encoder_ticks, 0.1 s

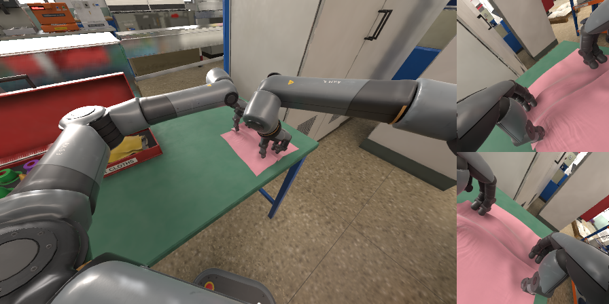R joints 100 43 -86 94 -106 95 -67, 537 -30 27, -3 2 -100, 74 -67 -4, 42, tips 17 18 124, 26 76 124, 6 76 124, -13 41 66. L joints 71 55 -62 94 80 -59 13, 664 92 27, -4 1 -100, -74 67 4, 42, tips 17 -18 123, 26 -76 125, 6 -77 124, -13 -40 67. Torso joints 461. Base. Head 14 46. Camera 129 20 418, 68 17 -72, 25 -97 0
3184,2536,1065,3122,837,3128,1286,42,17,18,124,26,76,124,6,76,124,-13,41,66,2860,2673,1338,3121,2961,1382,2196,42,17,-18,123,26,-76,125,6,-77,124,-13,-40,67,461,0,0,2048,2210,2568

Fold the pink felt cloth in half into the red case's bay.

3180,2543,1070,3120,845,3122,1278,42,17,17,124,26,76,124,6,75,124,-13,41,67,2867,2666,1336,3112,2965,1371,2193,42,16,-17,124,26,-76,125,6,-77,124,-13,-40,67,461,0,0,2048,2211,2568
